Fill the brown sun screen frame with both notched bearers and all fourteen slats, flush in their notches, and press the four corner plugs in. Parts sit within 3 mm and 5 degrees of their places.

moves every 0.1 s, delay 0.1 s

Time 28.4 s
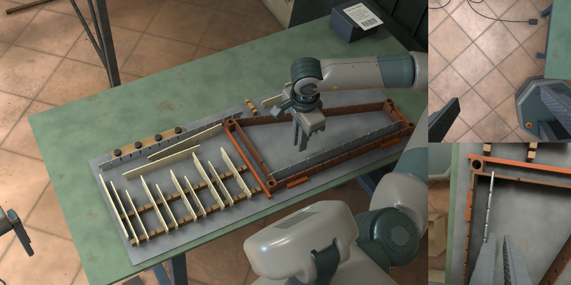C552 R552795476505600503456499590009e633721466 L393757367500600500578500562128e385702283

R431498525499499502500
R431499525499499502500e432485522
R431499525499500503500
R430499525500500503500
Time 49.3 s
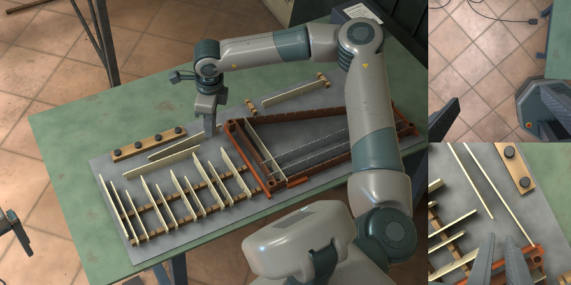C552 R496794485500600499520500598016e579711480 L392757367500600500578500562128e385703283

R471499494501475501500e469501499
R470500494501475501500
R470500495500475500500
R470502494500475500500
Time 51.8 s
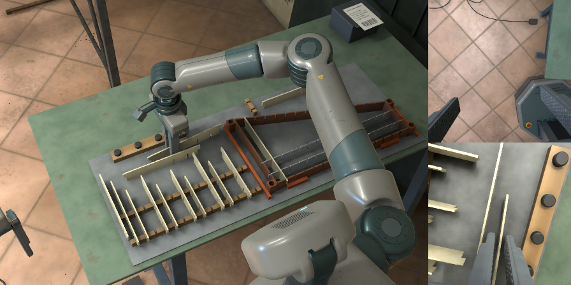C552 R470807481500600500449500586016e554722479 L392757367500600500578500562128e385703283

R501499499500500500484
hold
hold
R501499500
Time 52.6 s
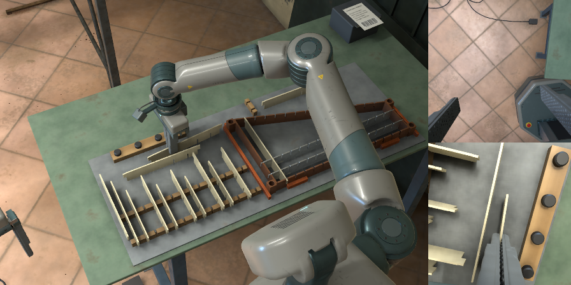C552 R470807481500600500449500586002e553721479 L392757367500600500578500562128e385703283

R503458499500501500500
R511455501500507500500
R520460503500513500500
R529471504500520500500
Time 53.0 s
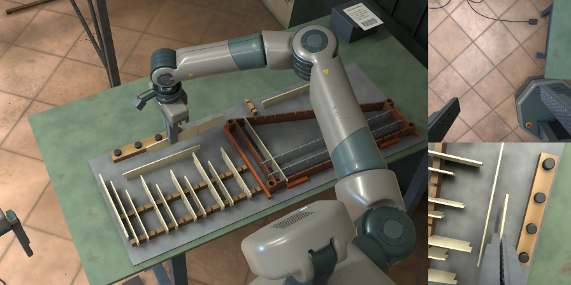C552 R471795481500600500452500587002e555715478 L392757367500600500578500562128e385703283

R534481505500523500500
R537490505499525500500
R538494506499526500500
R538497506499526500500
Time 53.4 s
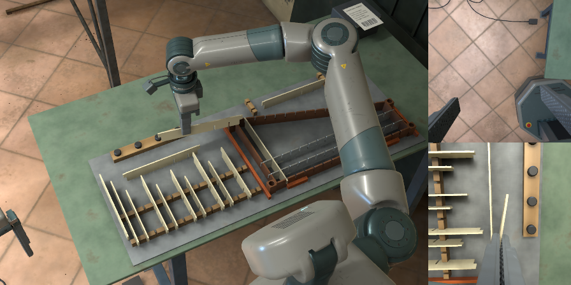C552 R481789483499600500474500597002e565711478 L392757367500600500578500562128e385703283

R537498506500527499500e531494500
R537499505500526499500
R537499505500526499500
R537499505500526500500
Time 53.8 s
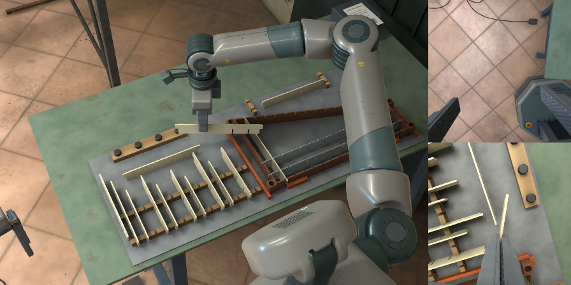C552 R493789485500600500503500600002e576709479 L392757367500600500578500562128e385703283

R537499506500527500500
R537500505500527500500
R536499505500526500500
R536499505500526500500
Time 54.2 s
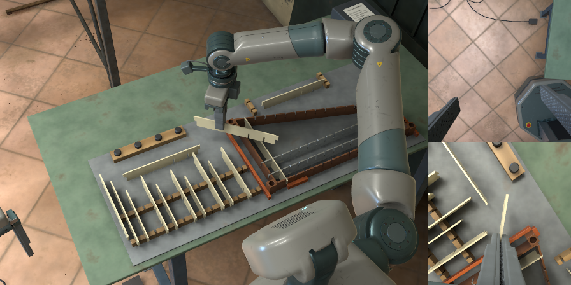C552 R504789487499600500532500595002e587709478 L393757367500600500578500562128e385703283

R537499505500526500500
R537499505500526499500e532499494
R537499505500526499500
R537500505500526499500
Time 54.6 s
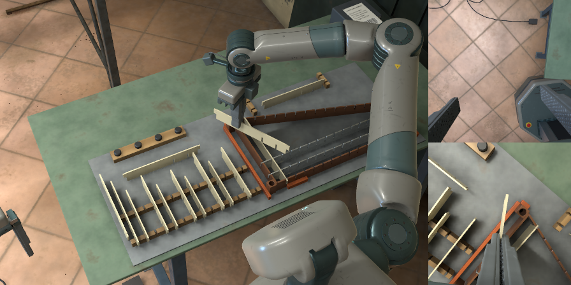C552 R514789488499600500555500584002e598710477 L393757367500600500578500562128e385703283

R537502505500526500500
R537504505500526500500
R536507505499525500500
R532512504499522500500
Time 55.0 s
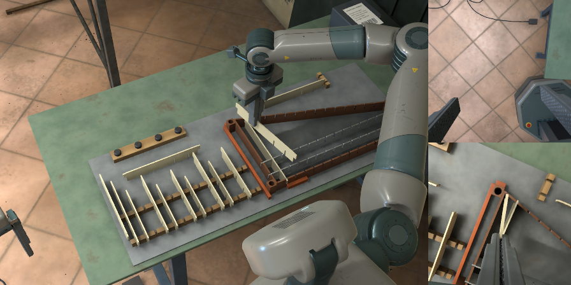C552 R527790491499600500578500562002e609711475 L393757367500600500578500562128e385703283

R526516503500519499500
R518519502500513499500
R510518500
R505513499
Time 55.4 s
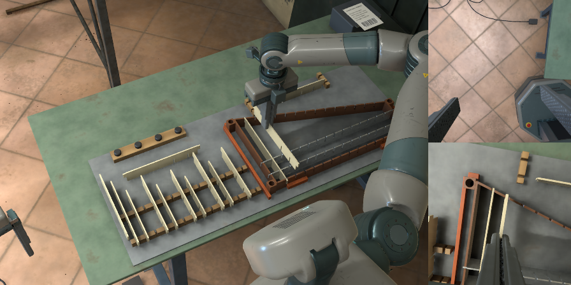C552 R534795492500600500589500545002e616714473 L393757367500600500578500562128e385703283

R502506499
hold
hold
R500501499
R500502499
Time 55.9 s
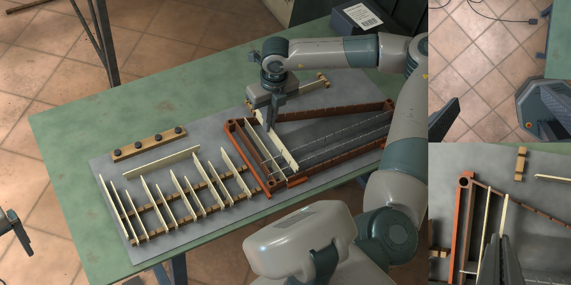C552 R535798492500600500590500544002e617716473 L393757367500600500578500562128e385703283

R500504499
R500505499
R501508499e498500501
R501510499
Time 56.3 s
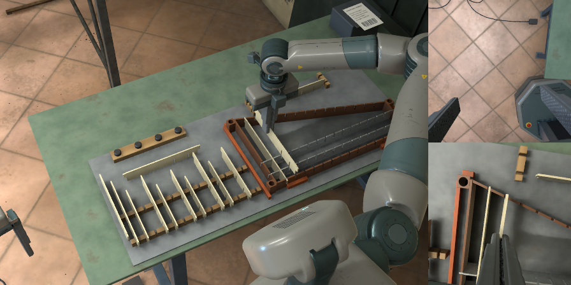C552 R535799492500600500590500544002e617717473 L393757367500600500578500562128e385703283

R501511499
R501510499
R500509499
R500508499
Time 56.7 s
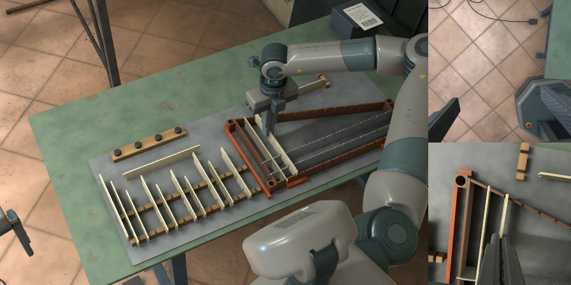C552 R535803492500600500590500544002e616717474 L393757367500600500578500562128e385703283

R500509499
R501510499
R501510499
R501509499500500501500
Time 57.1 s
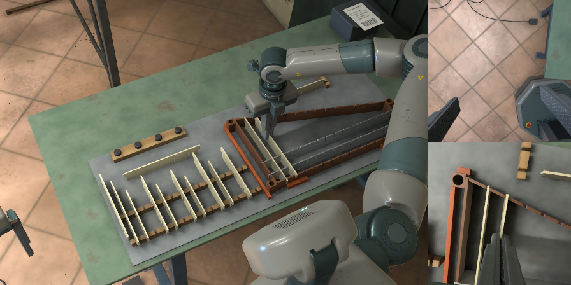C552 R535806492500600500590500544002e616718474 L393757367500600500578500562128e385703283

hold
hold
R500501500
hold
hold
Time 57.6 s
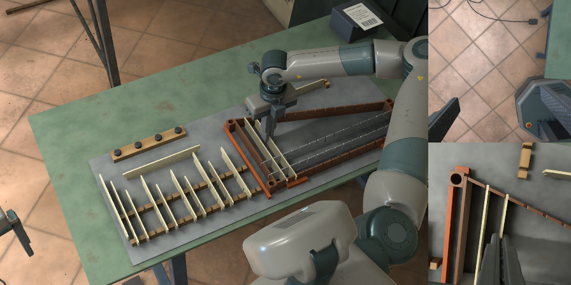C552 R535808492499600500590501544002e616719474 L393757367500600500578500562128e385703283

R501501499500500500514
hold
R501501499
hold
R500497499
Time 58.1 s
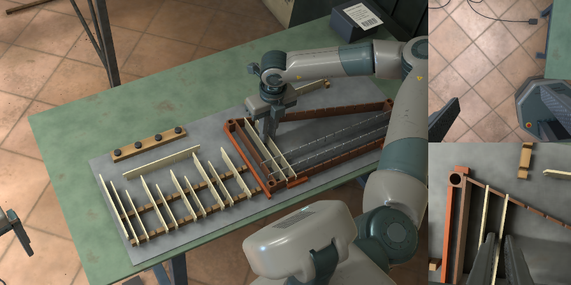C552 R535808492500600500590501544016e616720474 L393757367500600500578500562128e385703283

R500487499
R499476499501499500500
R491465497501495500500
R481462493500489500500e484480502
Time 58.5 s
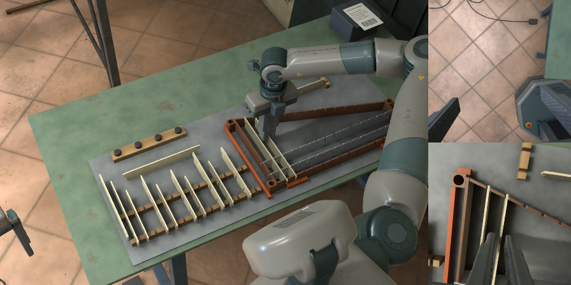C552 R535804492499600500589500545016e616719474 L393757367500600500578500562128e385703283

R470468489500483500500
R461478487500478500500
R456488485500476500500
R455494485500474500500
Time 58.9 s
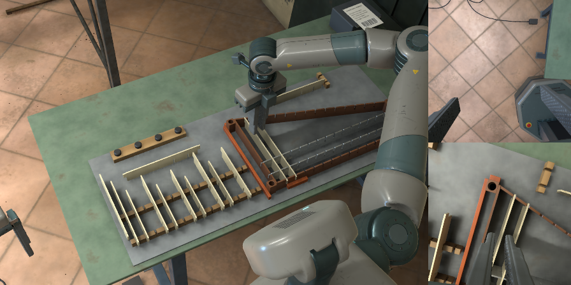C552 R527795489499600500582500557016e610713475 L393757367500600500578500562128e385702283

R454497484500474500500
R454498484500474500500e452492507
R454499484500474500500
R454499484500474500500
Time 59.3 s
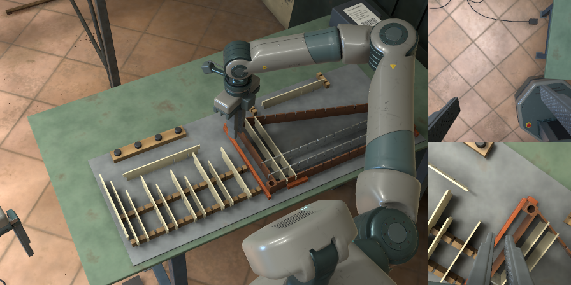C552 R511794484500600500560500580016e596711478 L393757367500600500578500562128e385703283

R454499484500474501500
R455499484500474501500
R455499485500474501500
R455499484500473500500
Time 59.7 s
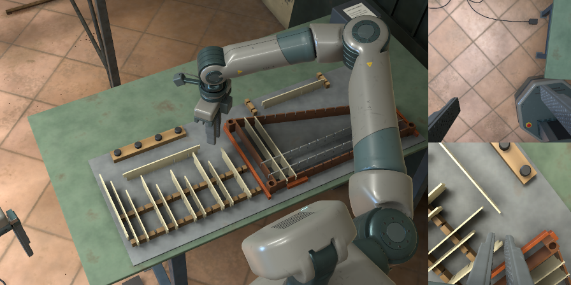C552 R496794479500600500535500594016e582709479 L392757367500600500578500562128e385703283

R454499484500473500500
R454499484500474501500e451501496
R454499484500474501500
R455499485500474501500
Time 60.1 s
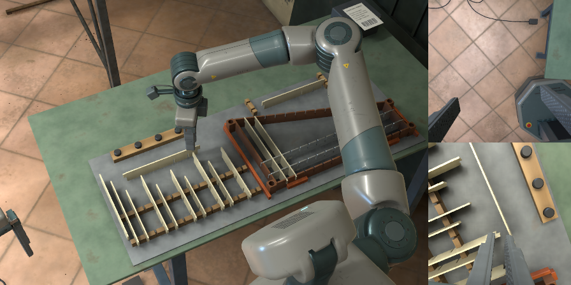C552 R483794475500600500510500600016e567710478 L392757367500600500578500562128e385703283

R455500485500474501500
R455502485500474501500
R457505485500475501500
R459508486500477501500
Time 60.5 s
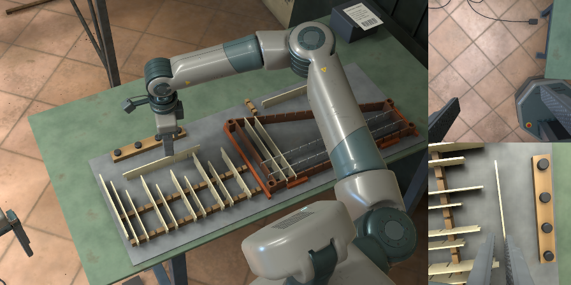C552 R467794469500600499478501597016e553711476 L392757367500600500578500562128e385703283

R467514489500481500500
R476519492501486500500
R486516495501491501500
hold
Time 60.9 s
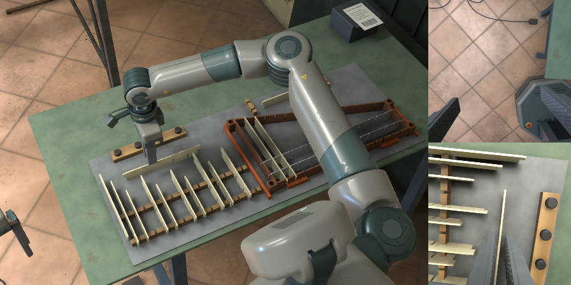C552 R457798466500600499459501591016e541715473 L392757367500600500578500562128e385703283

hold
hold
hold
hold
hold
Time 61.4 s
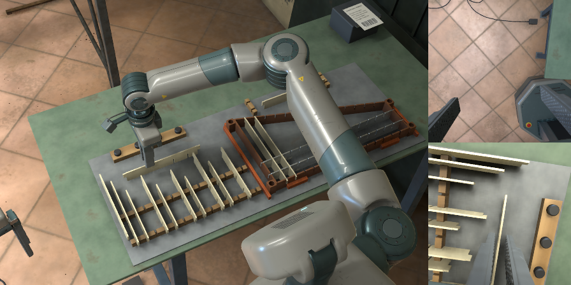C552 R455801465499600500456500590016e539717473 L392757367500600500578500562128e385703283

hold
R503499500
hold
hold
hold
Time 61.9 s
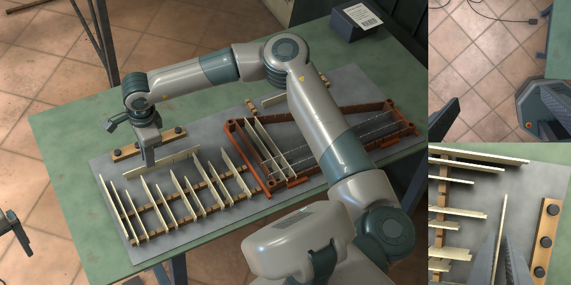C552 R455801466499600500456500590016e539717473 L392757367500600500578500562128e385703283

hold
R501504500
R502509500499500500500
R502515500
R502518500
R502516500
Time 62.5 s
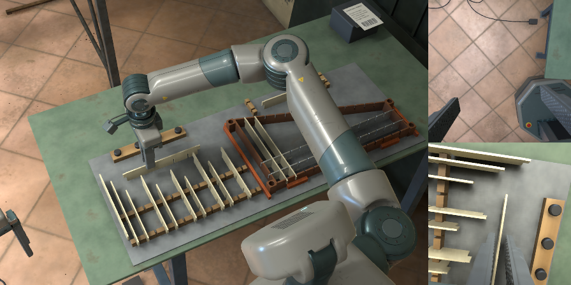C552 R455803466499600499456500590016e539718473 L392757367500600500578500562128e385703283

R501511500
R501506500
hold
hold
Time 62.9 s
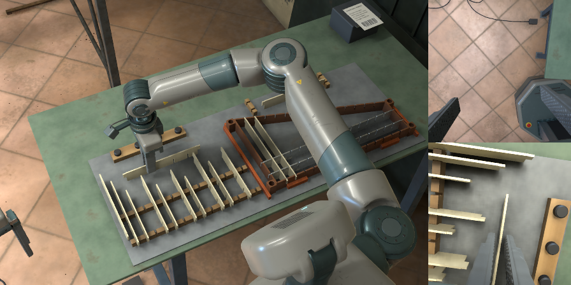C552 R455807466500600499456501590016e539721474 L392757367500600500578500562128e385703283

R501499500500500500484
hold
hold
hold
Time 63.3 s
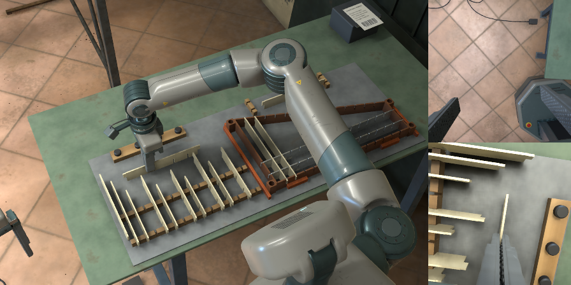C552 R455808466500600499456501590002e539721474 L392757367500600500578500562128e385703283

R502498499
R502492499
R502483500
R501469500e499481496
R503458500500501500500e502476496
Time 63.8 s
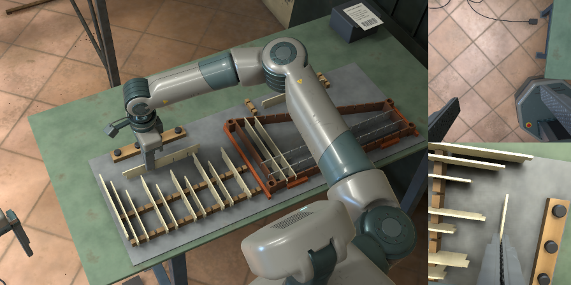C552 R455806466500600499456501590002e539720474 L392757367500600500578500562128e385703283

R512454503500506500500
R524459506500512500500
R537470510500518500500
R545481513500522499500
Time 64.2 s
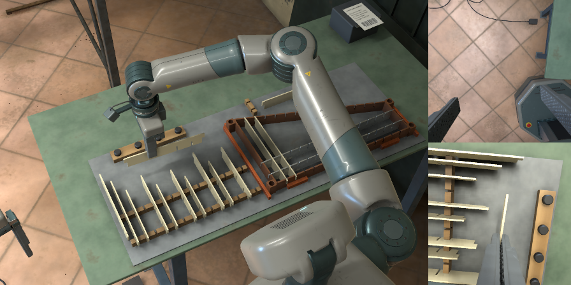C552 R459792467499600499463500593002e543712473 L392757367500600500578500562128e385703283

R549490514500524499500
R549495514500525499500
R550498514500525500500
R550499514500525500500e544495505
